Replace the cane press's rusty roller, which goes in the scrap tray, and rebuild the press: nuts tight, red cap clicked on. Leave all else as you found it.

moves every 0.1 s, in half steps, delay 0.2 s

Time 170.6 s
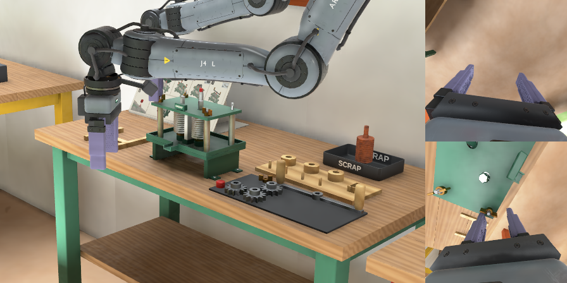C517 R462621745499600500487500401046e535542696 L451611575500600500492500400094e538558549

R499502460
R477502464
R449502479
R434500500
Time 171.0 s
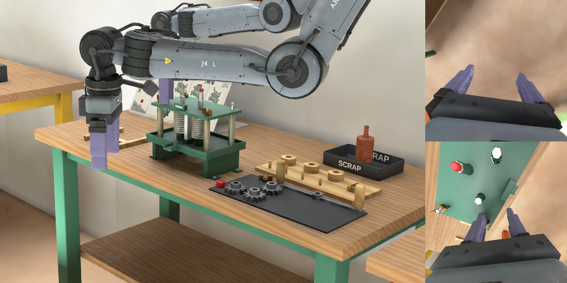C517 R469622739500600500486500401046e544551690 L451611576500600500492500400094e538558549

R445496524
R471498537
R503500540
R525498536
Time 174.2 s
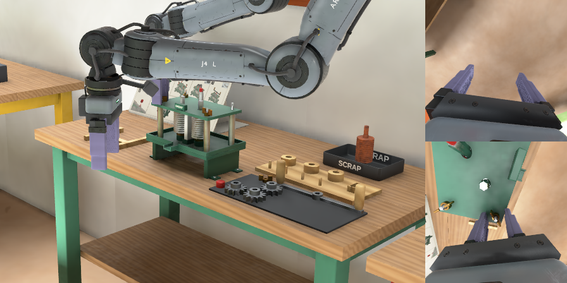C517 R465624748500600500467500405030e535541698 L451611575500600500492500400094e538558549

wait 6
R500502496
hold
hold
hold
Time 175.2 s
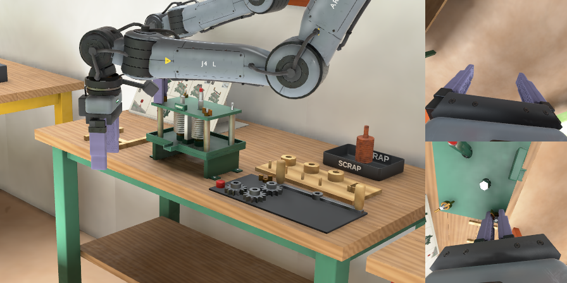C517 R465624748500600500468500405014e535541698 L451611576500600500492500400094e538558549

R501502497500512500500
R500502496500528500500
R500502496500544500500
R500502496500552500500
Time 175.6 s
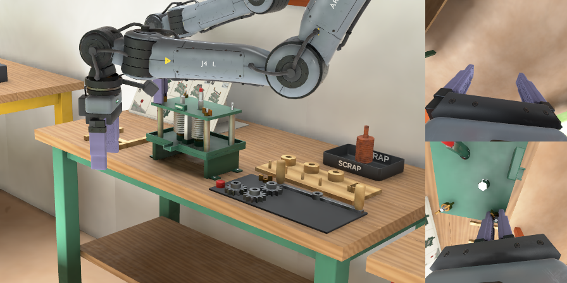C517 R465624748500600500462500408014e535541698 L451611576500600500492500400094e538558549

R500502496500542500500
R500502496500528500500
R500502496500516500500
hold
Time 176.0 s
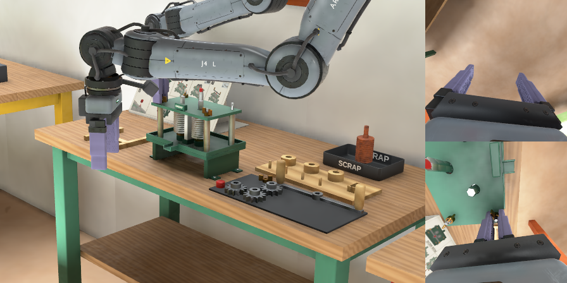C517 R465624748500600500436500423014e534541696 L451611576500600500492500400094e538558549

hold
R500502496498504501518
hold
R500502496500504500500
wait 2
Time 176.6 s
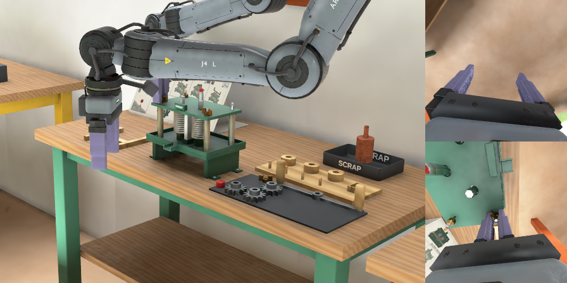C517 R465624748500600500433500426014e533541696 L451611576500600500492500400094e538558549

hold
hold
R500500500
hold
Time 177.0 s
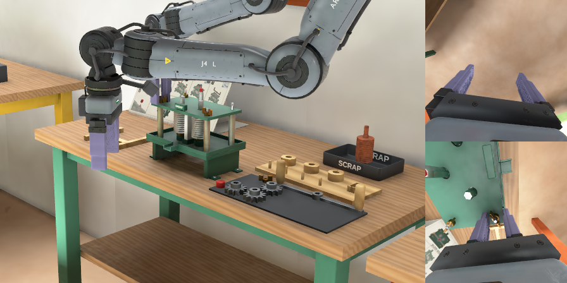C517 R465625748500600500432500426032e533541695 L451611575500600500492500400094e538558549

hold
hold
hold
R501498502
hold
R501500502
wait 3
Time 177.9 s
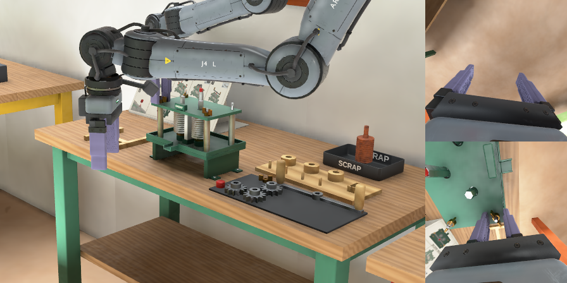C517 R465624748500600500432500427032e533541695 L451611575500600500492500400094e538558549

R500490500e497488499 L500490500e500490500
R500474500e497472499 L500474500e500472500
R497458499e500462500 L498460501e500460500
R500454500e502460499 L500454500e500458500
R502458499e500460500 L500456500e500458500
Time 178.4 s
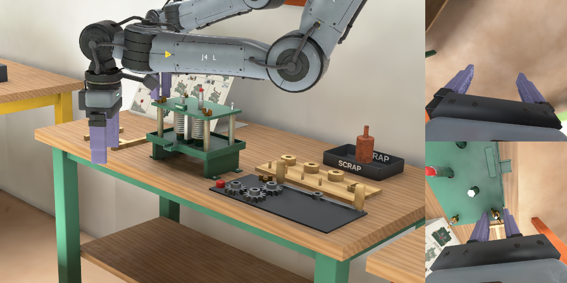C517 R465621748500600500432500427032e533538695 L451608575500600500492500400094e538555549

R500468500e496458501 L500468500e500462500
R500484500e496474501 L500484500e500478500
Re500494500
hold
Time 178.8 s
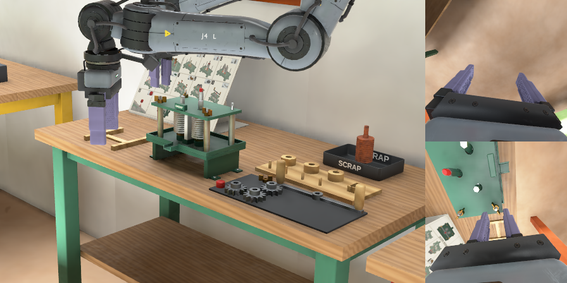C517 R465612748500600500432500427032e533529695 L451598575500600500492500400094e538546549

hold
hold
R519502488500498500500 L500500500
R543506473500494500500
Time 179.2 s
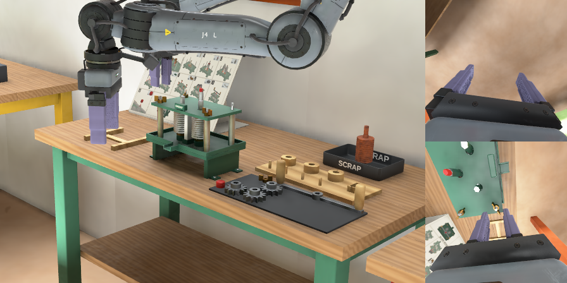C517 R465612748500600500432500427032e533528695 L451598575500600500492500400094e538545549

R574514452500490500500
R593514442500488500500
R606516435500486500500
R607516433500486500500
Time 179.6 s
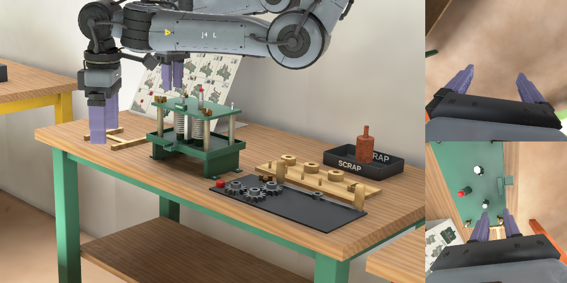C517 R477613741500600501436500423032e544539688 L451598575500600500492500400094e538545549

R609516432497486499500
R609518432497486499500
R604534436
R598552438500496500500
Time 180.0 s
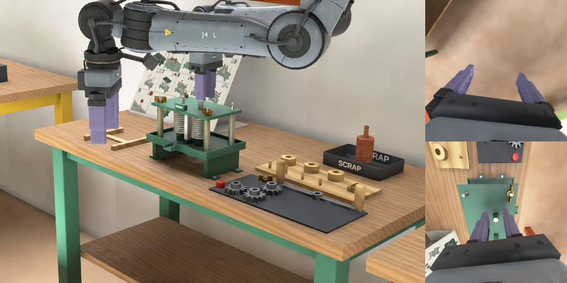C517 R501617726500600500444500417032e568552672 L451598575500600500492500400094e538545549

R589572446
R578588452
R573594455
R571594455
